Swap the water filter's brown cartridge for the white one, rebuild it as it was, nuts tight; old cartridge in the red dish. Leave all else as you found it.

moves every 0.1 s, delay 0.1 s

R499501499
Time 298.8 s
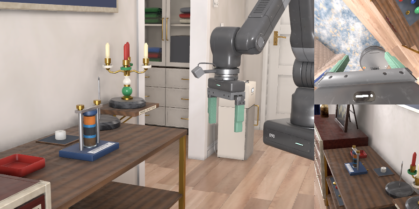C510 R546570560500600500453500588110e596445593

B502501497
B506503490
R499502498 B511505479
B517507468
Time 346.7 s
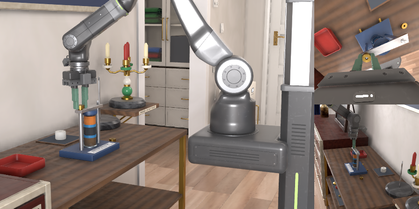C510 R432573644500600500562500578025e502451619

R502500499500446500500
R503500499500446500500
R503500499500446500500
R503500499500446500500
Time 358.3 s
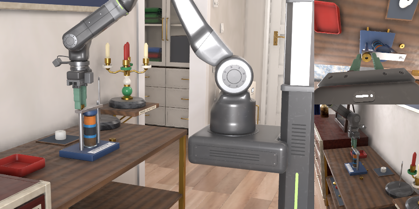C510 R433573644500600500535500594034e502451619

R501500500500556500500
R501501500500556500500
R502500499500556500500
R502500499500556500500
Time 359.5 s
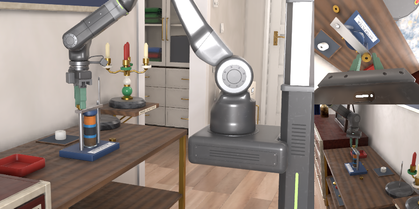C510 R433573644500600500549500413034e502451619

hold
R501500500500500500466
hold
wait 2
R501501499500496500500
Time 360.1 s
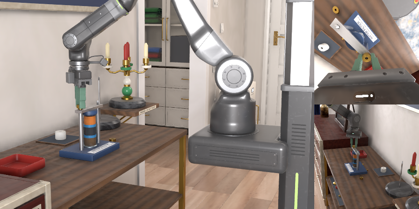C510 R433572644500600500549500413025e502451619

R501501499500477500500
R502501499500456500500
R502501499500446500500
R502501499500444500500
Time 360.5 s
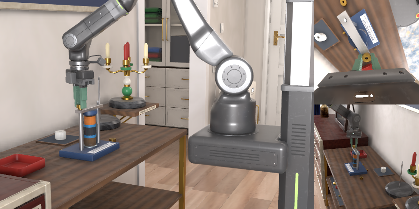C510 R433572644500600500575500433025e502451619

R502501499500444500500
R502501499500444500500
R502501499500444500500
R502501499500444500500
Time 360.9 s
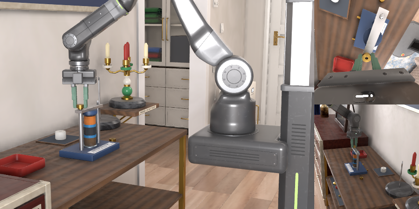C510 R432572644500600500599500510025e502451619

R502501499500444500500
R502501499500444500500
R502501499500443500500
R502501499500443500500
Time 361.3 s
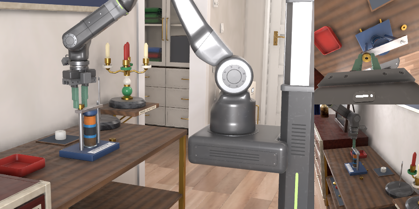C510 R432572644500600500559500580025e502451619

R502501499500444500500
R502501499500444500500
R502501499500444500500
R502501499500444500500
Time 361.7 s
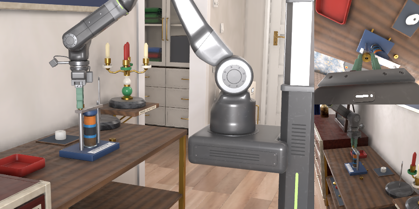C510 R432572644500600500480500598025e503451619

R502501500500444500500
R502501500500444499500
R502501500500444499500
R502501500500444500500
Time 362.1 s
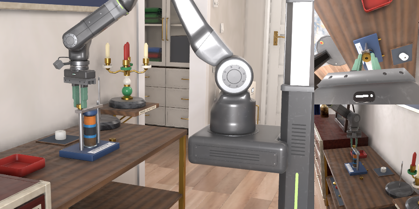C510 R432572644500600500414500551025e503451619

R502501500500444500500
R502500500500444500500
R502500500500444500500
R502500500500443500500
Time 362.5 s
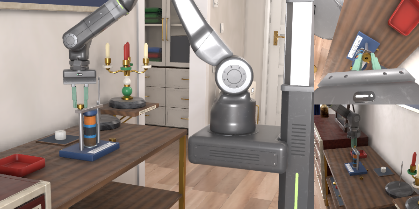C510 R432572644500600500402500481025e503450619

R502500500500443500500
R502500500500448500500
R502501500500467500500
hold
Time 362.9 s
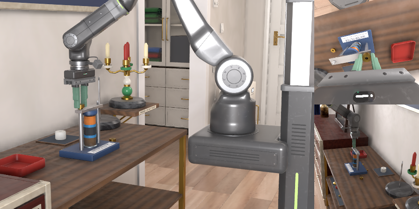C510 R433572644500600500456500410025e503450619

hold
hold
R501501500500500500510
R501501500500500500509
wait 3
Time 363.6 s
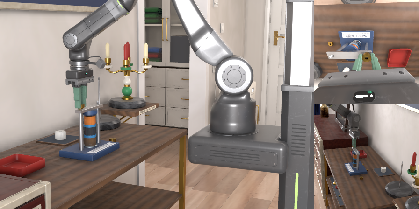C510 R433572644500600500466500406025e503450619

hold
hold
R502499499
R502499499500513500500
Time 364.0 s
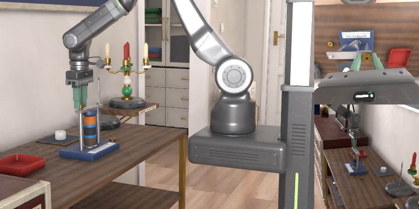C510 R433572644500600500466500406034e503451619

R501500499500535500500
R501501500500550500500
R501501500500555500500
R502500500500556500500
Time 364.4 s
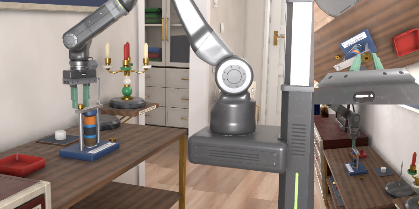C510 R433572644500600500422500437034e503451619

R501500499500556500500
R501500499500556500500
R501500500500556500500
R502500500500556500500
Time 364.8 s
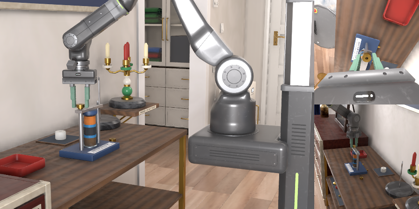C510 R433572644500600500401500515034e503450619

R502500500500556500500
R501501499500556500500
R501501499500556500500
R501500500500556500500
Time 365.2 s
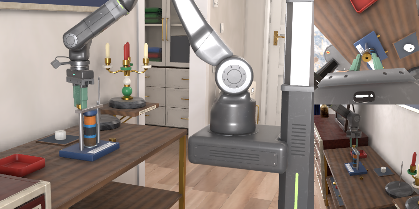C510 R433572644500600500445500583034e503450619

R501500500500556500500
R501500500500556500500
R502500499500556500500
R502500500500557500500
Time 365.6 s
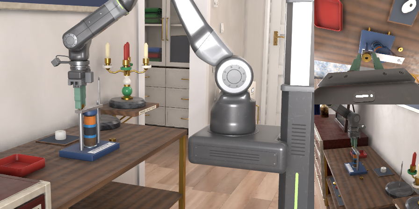C510 R433572644500600500525500597034e503451619

R501500500500557500500
R501501500500556500500
R501501499500556500500
R502500499500556500500
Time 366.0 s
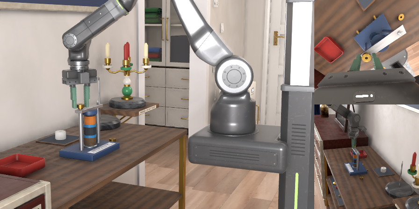C510 R433572644500600500583500555034e502451619

R502500500500556501500
R501500500500556501500
R501500500500556500500
R501500499500556500500
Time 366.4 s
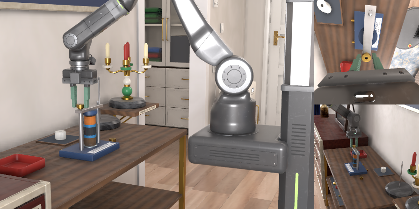C510 R433572644500600500594500465034e503450619

R501501499500556500500
R502500500500544500500
R502500500500522500500
hold
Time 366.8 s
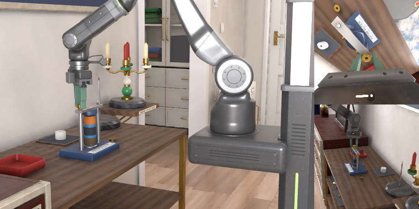C510 R433572644500600500553500415034e503451619

hold
hold
R501501500500499500466
hold
hold
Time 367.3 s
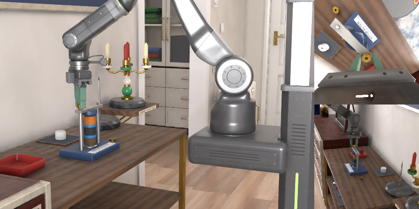C510 R433572644500600500549500413034e503451619

hold
hold
hold
R502500499500488501500
R502500499500466501500
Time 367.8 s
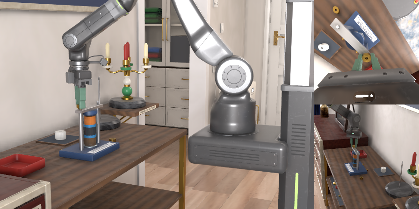C510 R433572644500600500549500413025e502451619

R502500499500450500500
R502500499500444500500
R502500499500443500500
R502500499500443500500
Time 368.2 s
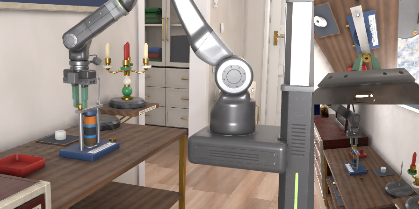C510 R433572644500600500591500459025e503451619

R502500499500443500500
R502500499500443500500
R502500499500444500500
R502500499500444500500
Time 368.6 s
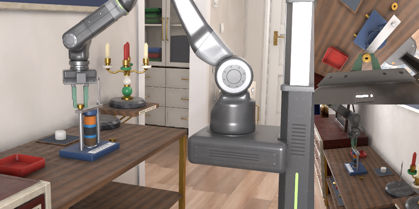C510 R432572644500600500592500540025e503451619

R502500499500443500500
R502499499500443500500
R502499499500443500500
R502499499500443500500
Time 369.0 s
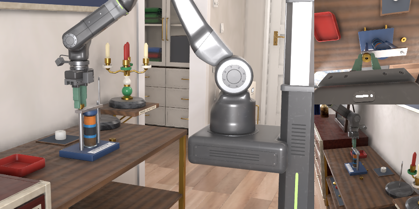C510 R432572644500600500532500595025e503451619

R502499499500443500500
R502499499500443500500
R502499500500443500500
R502499500500443500500
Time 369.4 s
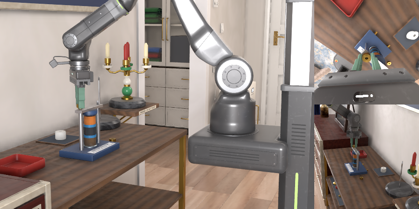C510 R432572644500600500451500587025e503450619

R502499500500443500500
R502499500500444499500
R502499500500444499500
R502499500500444500500
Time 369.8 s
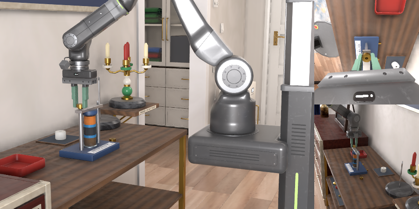C510 R432572644500600500403500522025e503450619

R502499500500444500500
R502499500500443500500
R502499500500443500500
R502499500500444500500
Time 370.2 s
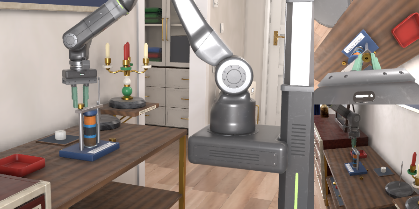C510 R433572644500600500413500451025e503450619

R502499500500457500500
R502499500500479500500
R502499500500494500500
hold
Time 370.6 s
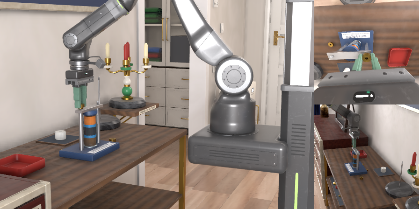C510 R433572644500600500464500407025e503450619

hold
R502499500500501500510
R502499500500501500509
hold
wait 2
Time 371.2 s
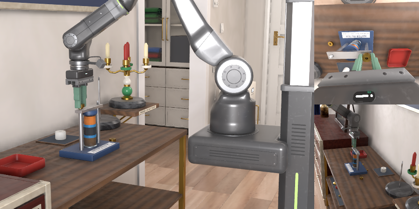C510 R433572644500600500466500406026e503450619

R501501499
R500501499500512500500
R501501499500532500500
R502500500500546500500
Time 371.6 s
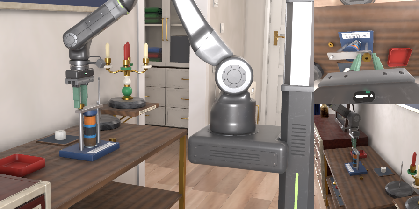C510 R433572644500600500460500409034e503450619

R502500500500551500500
R501500500500552500500
R501501500500552500500
R501501499500552500500
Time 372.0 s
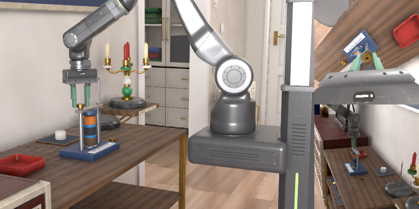C510 R433572644500600500414500450034e503450619

R501500499500552500500
R501500500500552500500
R502500500500552500500
R502500500500552500500
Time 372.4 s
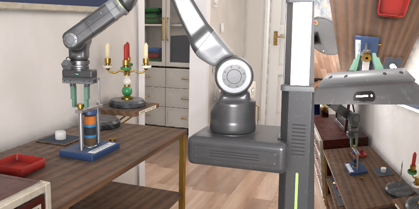C510 R433572644500600500406500534034e503450619

R501500499500552500500
R501500499500552500500
R501500500500552500500
R502500500500552500500
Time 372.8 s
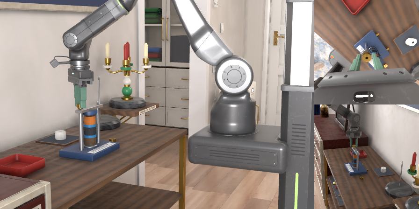C510 R433572644500600500448500585034e503450619

R502501500500552500500
R501501499500552500500
R501500499500552500500
R501500500500552500500
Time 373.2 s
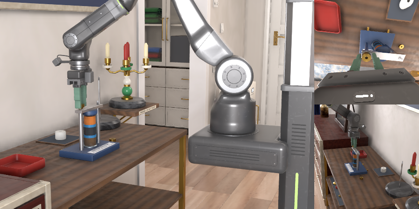C510 R433572644500600500522500597034e503450619

R501500500500552500500
R501500500500552500500
R502500499500552500500
R502500499500552500500
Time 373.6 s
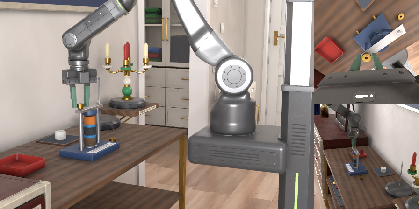C510 R432572644500600500584500554034e503451619

R501500500500552501500
R501500500500540501500
R502501500500520500500
hold
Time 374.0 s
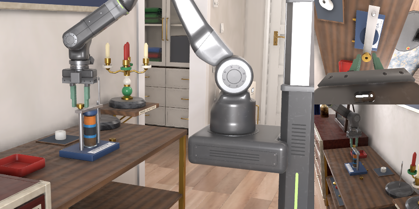C510 R433572644500600500597500477034e503450619

hold
hold
R501500499500500500466
hold
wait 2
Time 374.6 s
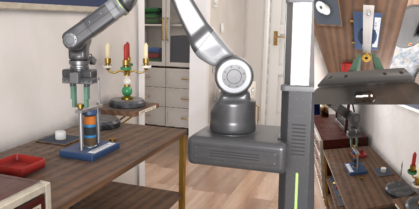C510 R433572644500600500596500472034e503451619

hold
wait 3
R502500500
hold
R502500500500488500500
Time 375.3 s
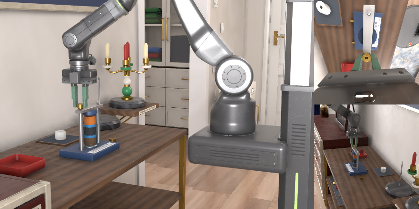C510 R432572644500600500596500472025e503450619

R502500500500467500500
R502499500500452500500
R502499500500447500500
R502499500500447500500
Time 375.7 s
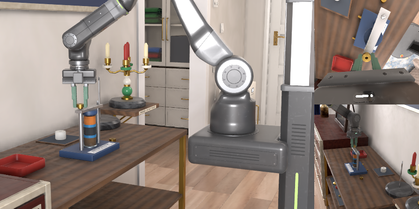C510 R432572644500600500600500503025e503450619

R502499500500447500500
R502498500500447500500
R502498500500446500500
R502498500500446500500
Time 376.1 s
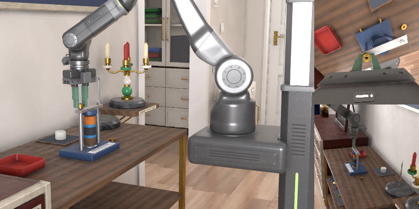C510 R433572644500600500560500580025e503450619

R502498500500447500500
R501498500500447500500
R501497499500447500500
R502497499500447500500
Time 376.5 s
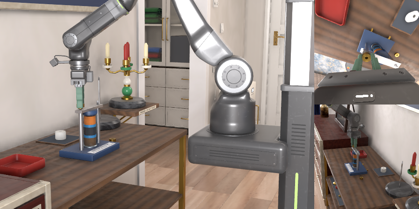C510 R433572644500600500485500599025e503450619

R502497499500446500500
R502497499500446500500
R502497499500447500500
R502496499500447500500
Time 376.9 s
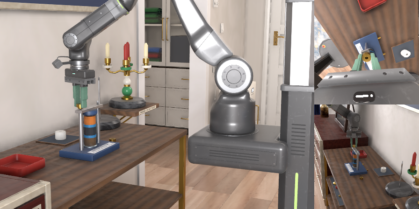C510 R433572644500600500419500559025e503450619

R502496499500447500500
R502496499500447500500
R502496499500447500500
R501498499500446500500
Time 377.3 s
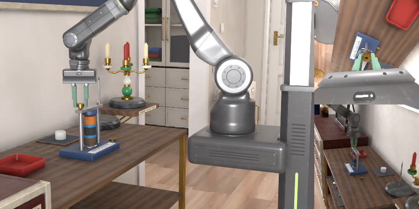C510 R433571644500600500401500484025e504450619

R502500499500446499500
R502501499500459500500
R502501499500480500500
hold
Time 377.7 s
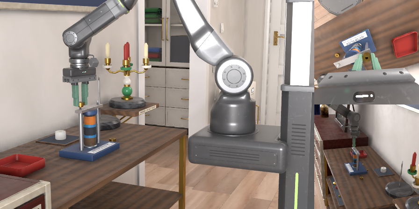C510 R433571644500600500437500422025e504450618

hold
R502493499
R502485499500502500500
R504483495500512500500
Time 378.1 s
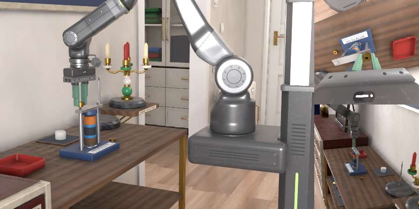C510 R433570644500600500441500419025e504449618

R505489490500522500500
R508504481500526500500
R511519475500527500500
R513531472500527500500
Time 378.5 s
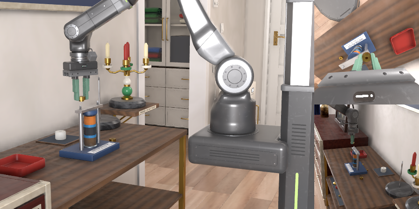C510 R435566640500600500422500438025e508447616

R513537471500527500500
R513541472500527500500
R512542474500527500500
R511544476500527500500
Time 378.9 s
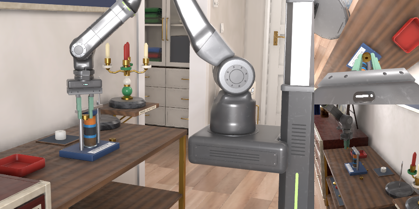C510 R440581628500600501404501473025e502450611

R510545478500527500500
R509546482500527500500
R508545485500526501500
R506540490500523501500
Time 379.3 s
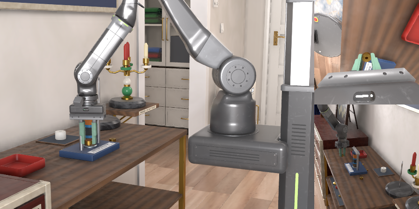C510 R443600618501600501401501513025e491460605

R504532495499519500500
R502521499499511500500
R501512500
R501505500
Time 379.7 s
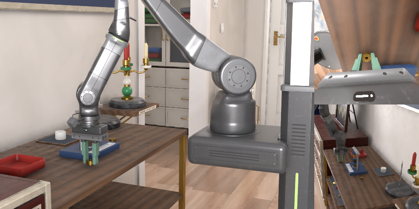C510 R445615616501600500408501539025e482469602

hold
hold
hold
R502501500501500500517
hold
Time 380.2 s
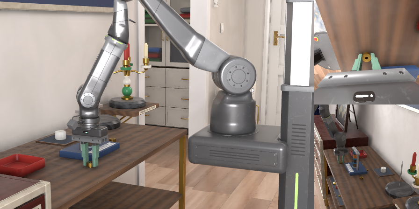C510 R445616616500600500408501539025e481470602

hold
hold
hold
hold
